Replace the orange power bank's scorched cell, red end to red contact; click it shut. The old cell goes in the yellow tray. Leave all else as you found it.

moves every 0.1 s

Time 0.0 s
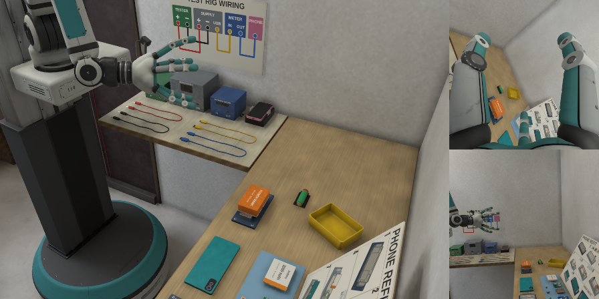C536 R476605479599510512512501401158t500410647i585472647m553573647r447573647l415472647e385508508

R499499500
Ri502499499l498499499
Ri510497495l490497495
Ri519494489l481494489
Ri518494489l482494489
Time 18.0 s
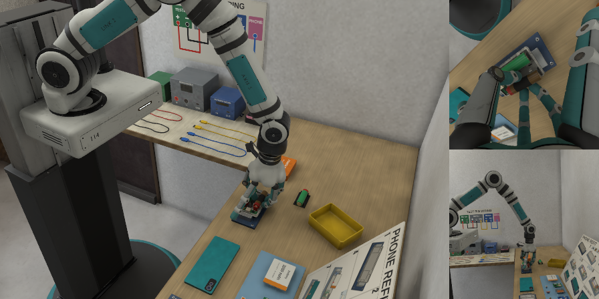C536 R525685445494600503588507453019t500480646i611464631m510513647r490513647l389464631e472538453

Rt500503499m497497498r502497498
R499499500t500512494i499501501m493490493r507490493l501500501
Rt500520488i495502504m489484487r511485488l504501503
Rt500521487i493502506m489483487r511484488l507502505
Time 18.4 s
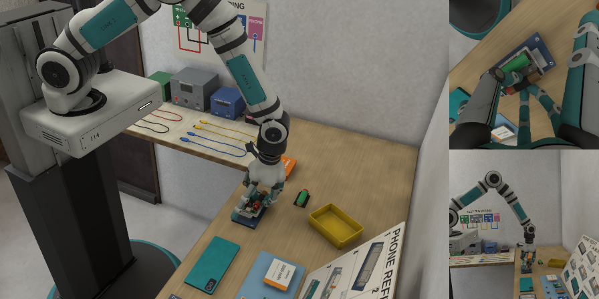C536 R525685445494600503588507453013t500482645i607465634m506511645r493511645l392465633e472538453

Ri493502505l506502505
R498497500i496501503m491484489r509485489l506502505
Ri498501502l506502504
R499496500l506502504
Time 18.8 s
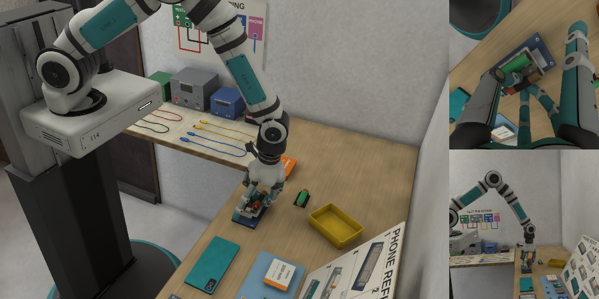C536 R525685445494600503588507453012t500483645i600468640m506511645r493511645l398467638e471538453

R499495500l505502503
R499494500i499500500l506502504
R499493500
R499493500t500520487i498501501m492484489l504501502
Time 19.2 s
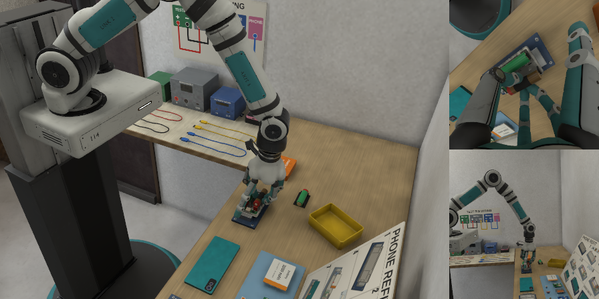C536 R525683445494600503588507453012t500483645i599468640m506511645r493511645l406469643e471537453

R499494500i495501503r508485490
R499492499
R499490499i495501503l502501501
R498485499
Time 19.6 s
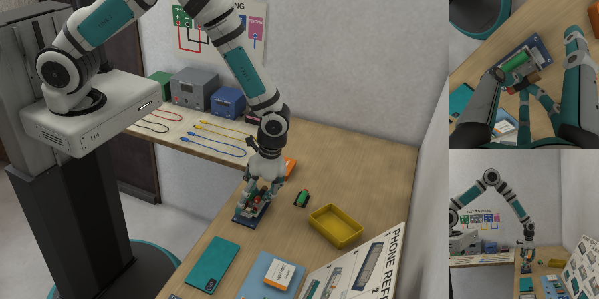C536 R525679445494600503588507453012t500483645i594469643m506511645r493511645l408470644e469535454

R501480499
R514478494500504500500
R528481488499509499500
R539489483499512499500m493484489l502500500
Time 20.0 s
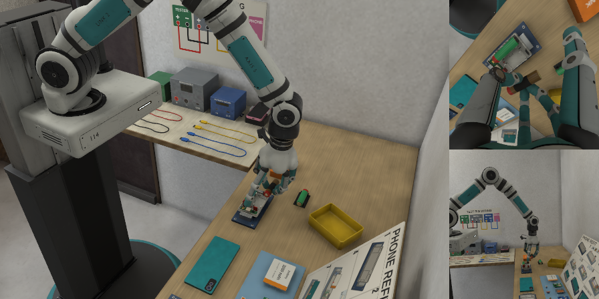C536 R534671441495600503584505446012t500483645i593469644m506511645r493511645l409470645e467533453

R544497482499513499500
R546500481498514498500
R547500480498515498500
R547500480498514498500t500521486r507484490
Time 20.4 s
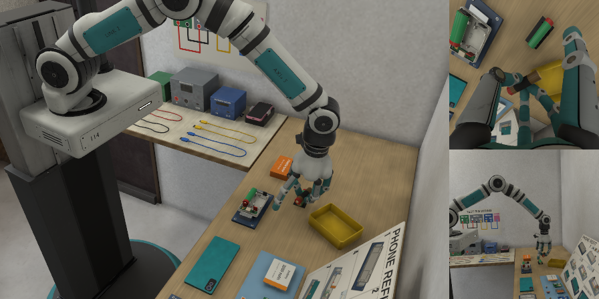C536 R555671433497600501570503429012t500483645i593469644m507511645r493511645l411471645e476545450

R546501481498514498500
R542504482499513497500
R537508484499511497500
R522514491499507498500m494483489l500501501
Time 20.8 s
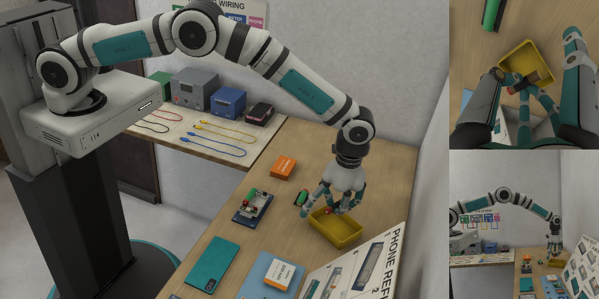C536 R573674425499600500556500417012t500483645i593469644m507511645r493511645l411471645e484563446

R507517497
R499510500
R498502500
hold
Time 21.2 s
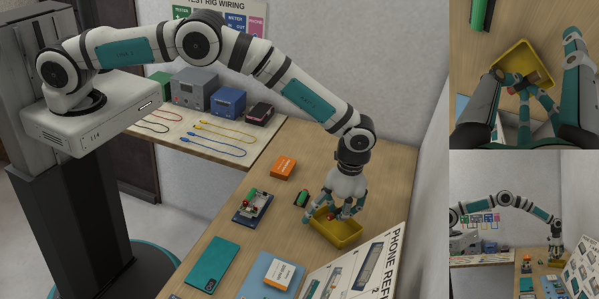C536 R573679425500600500555500417012t500482645i593469644m507510645r493511645l411471645e485568446

hold
R499506499
R500515499m494484490r506484490
R500521499
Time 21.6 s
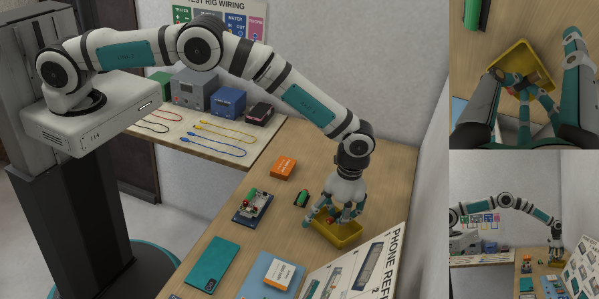C536 R574683425500600500555500417012t500482645i593469644m507510645r493510645l411471645e486571446

R499522500
R498517500
R498510500
R498504499
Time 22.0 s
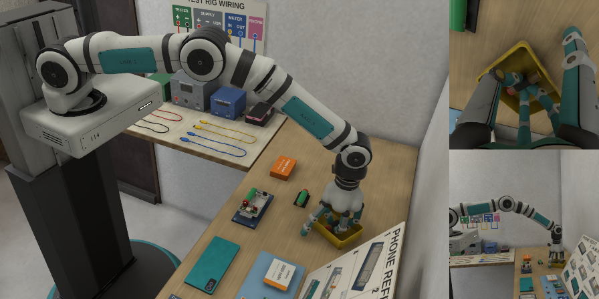C536 R574690425500600500555500417012t500482645i593469644m507510645r493510645l411471645e487577446

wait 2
R499498500
Rt500522485m495483490r505484490
hold
Rt500511493m497491495r502491495
Rt500499500m499500500r500499500
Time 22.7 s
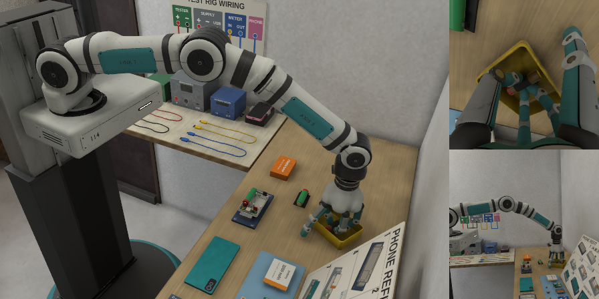C536 R574690425500600500555500417013t500482645i593469644m507511645r493511645l411471645e487577445

Rm500501500r500501500
Rm501501500r500501500
Rt500501499r500501499
Rt500500499m501501499r499501499
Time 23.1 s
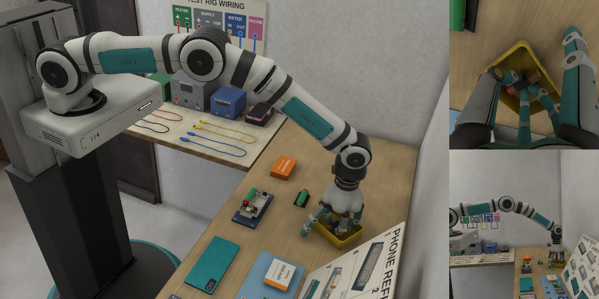C536 R574690425500600500555500417017t500480645i593469644m508512646r493512645l411471645e487577445

Rt500496500i501500499m503504500r496504500l498499499
Rt500489501i510497493m509511500r491511501l488496493
Rt500488501i515495490m510512501r490512501l484494490
Rt500492501i513496491m507509501r493509501l483494488
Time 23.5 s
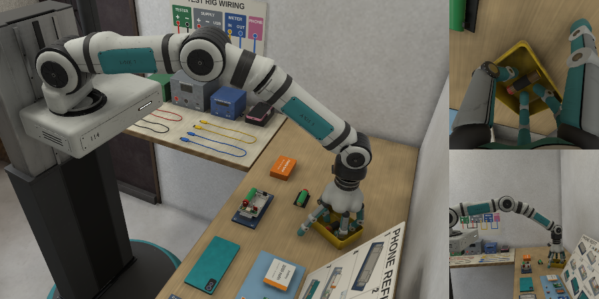C536 R574690425500600500555500417041t500469646i604466637m516522646r484522645l399467638e487577445

Rt500498501i510497492l488496491
Rt500501501r499501501l492497493
Rt500502500l495498496
hold
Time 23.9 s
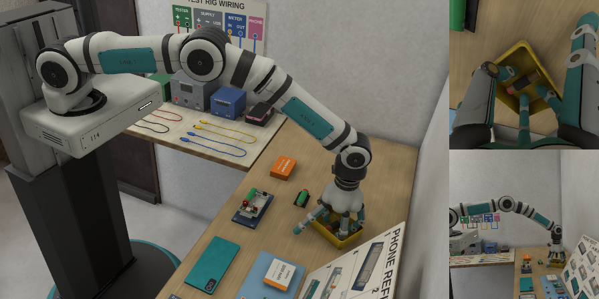C536 R574690425500600500555500417045t500469647i607465634m518525646r482525647l388463630e487577445

hold
hold
R499494500
R499485500
R498473501501499500500
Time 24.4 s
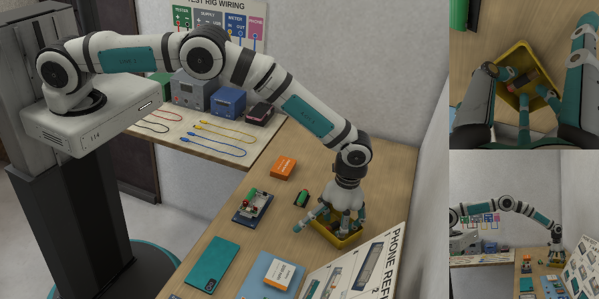C536 R574689425500600500555500417044t500470646i607465634m518525646r482524647l388463629e487575446

R495462504501498500500
R490463515500493500500
R481476530500485500500
R475490541500480500500
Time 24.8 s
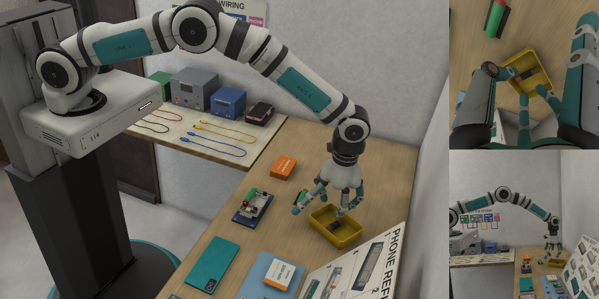C536 R570674432501600500565500424044t500470646i607465634m518525646r482524647l388463630e483559449

R474497544500478500500
R475502543500479501500
R476506540500481501500
R482511529501486500500
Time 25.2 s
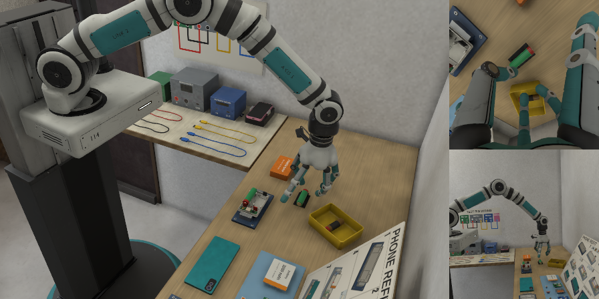C536 R560675449500600500584500445044t500470646i607465634m518525646r482524647l388463629e479549458

R491516513501493500500
R496515502
R498507500
hold
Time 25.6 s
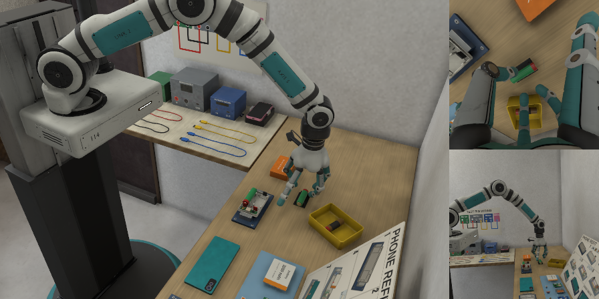C536 R557681454500600500589500454044t500470646i607465634m518525646r482524647l388463630e481551460

hold
hold
R499508499t500503500i505498495m499498500r502497500
R499518499t500507500m497495500r504494500
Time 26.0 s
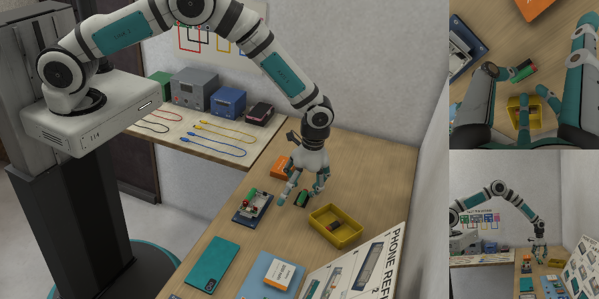C536 R557682454500600500589500454043t500470646i608465634m517525646r483524647l388463629e481552460

R499520499t500509500m495492500r506492500
R499515499t500511500m493491500r507491500
R498510499t500511500m493491500r507490500
R498504500t500505500m494492500r503495500
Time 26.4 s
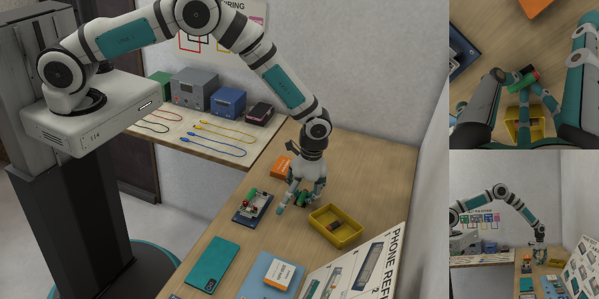C536 R557690454500600500589500454024t500481647i608464633m512517647r489516647l388463629e483557459

R499501500t500500499m497496500r503495499
Rt500505497i504499496m498497498r503495497
Rt500514493i502500498m495492494r508489493l502501502
Rt500522488i499501501m491487490r511485489l505502505
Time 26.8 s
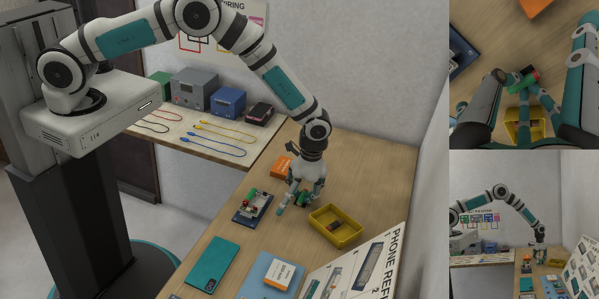C536 R557690454500600500589500454015t500483646i608465633m508513646r492512647l388463630e483557460

Rt500524486i496502503m490485489r511483488l506502505
Rt500522486i495501504l506502505
Rt500521487i496501503m492485490l506502505
Rr509483488l506502505
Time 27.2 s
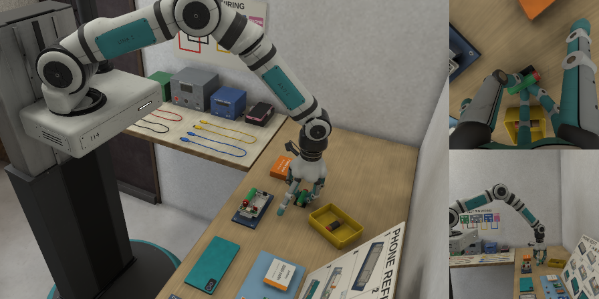C536 R557690454500600500589500454013t500485646i601467639m507512646r493512647l395466636e483557460

Rt500520487i499501501m493485490l506502505
hold
R499498500
R499493500t500520488i499500501m494486491r508483489
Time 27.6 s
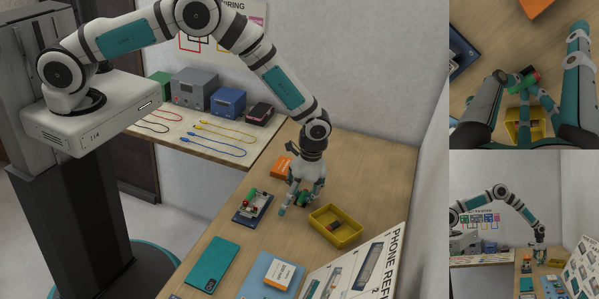C536 R557690454500600500589500454013t500485646i601468640m507512646r493512646l400467640e483557460

R499484499
R499472499
R497465499500497500500
R493464499500485501500
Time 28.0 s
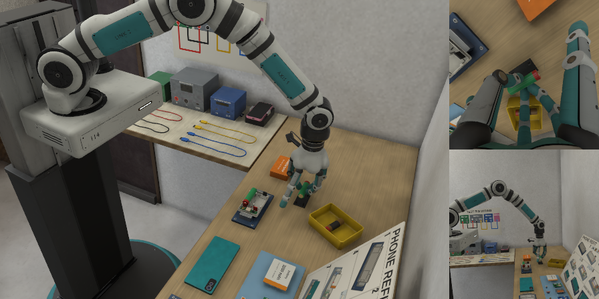C536 R557680454500600500589500455013t500485646i600468640m507512646r493512646l401468640e480550460

R488468497500471502500t500520487m495486491r507482489
R485481495501460502500
R482493495502455502500
R482499495502453503500
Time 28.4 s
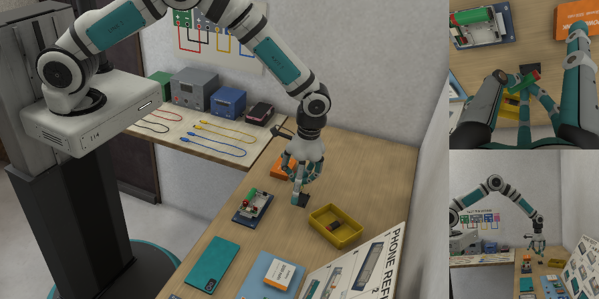C536 R551672453497600501600503509013t500484646i600468640m507512645r492512646l401468640e475542459

R482498495502452503500
R482499495503453502500
R482498495504453502500r506482489
R482498495504453502500
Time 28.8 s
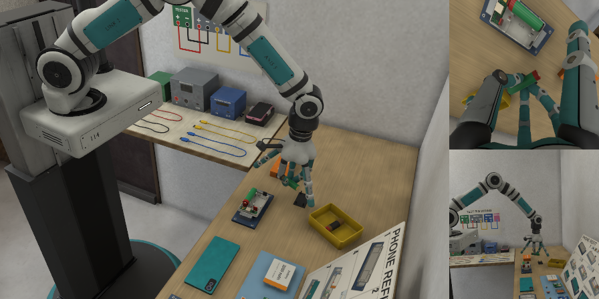C536 R543671451493600502568504573013t500484646i600468640m507512645r492512646l401468640e473539458

R481499495505453502500
R481499495505453502500t500521487m496485492r506481489
R482498495506453502500
R482498495506453502500
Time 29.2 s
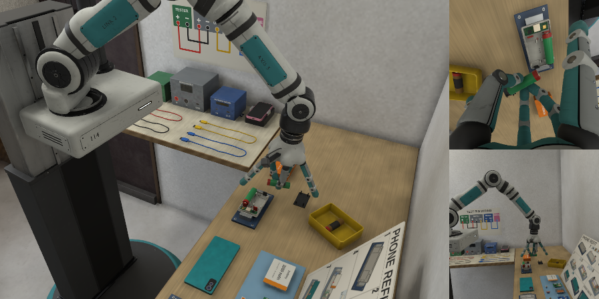C536 R535671449488599503503498600013t500484646i600468640m507512645r492512647l401468640e471537456

R482498495506453502500
R481499495507453502500
R482499495508453501500
R483502495508456501500t500520487m497486492r505482489
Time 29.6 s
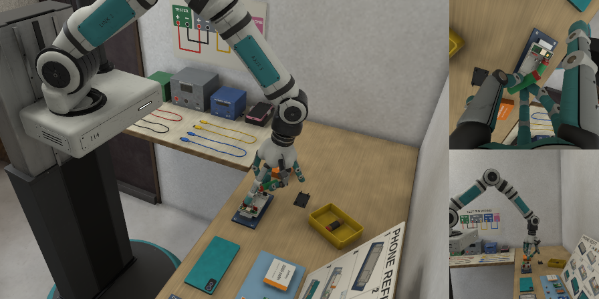C536 R528671447484599503437487577013t500484647i600468640m507512646r492512647l401468640e469535455

R485507496507461501500
R490514498504476501500r504482489
R495517499502492500500m498486492
R498512500
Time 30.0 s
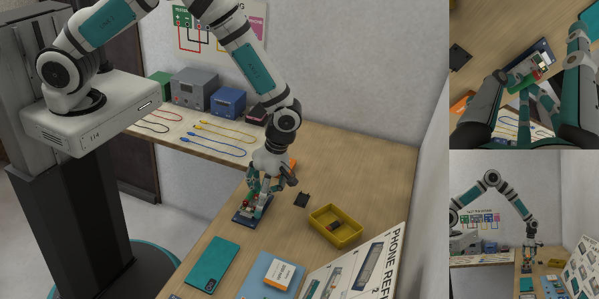C536 R524677446482598503414482547013t500484647i600468640m507512645r492511646l401468640e471537454

R499504499
Rt500522486r505481489
R499499500
R499499500500499500500
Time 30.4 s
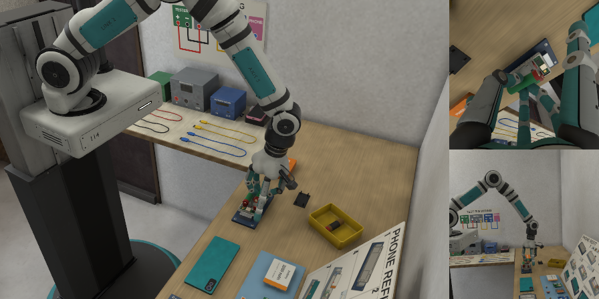C536 R524678446482598504414482547013t500484647i600468640m508511645r492511646l401468640e471538454

hold
hold
R499502500500500499500
R499505500
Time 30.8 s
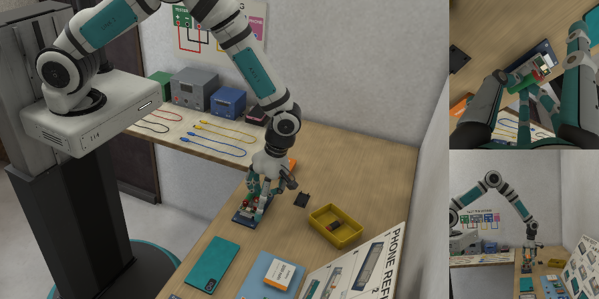C536 R524679446482598504413483546013t500484647i600468640m508511645r492511646l401468640e472538454

R498505500
R499503500m499486493r504481489
R499502500
R500501501501499500500
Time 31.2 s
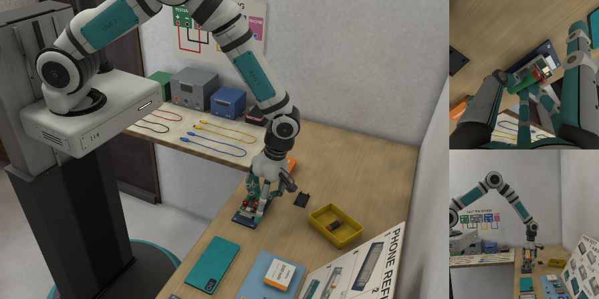C536 R524681446482598504413483546013t500484647i600468640m508511645r492511646l401468640e473539454

R499501501503499498500
R498502499505500497500
R498503499
R499503499
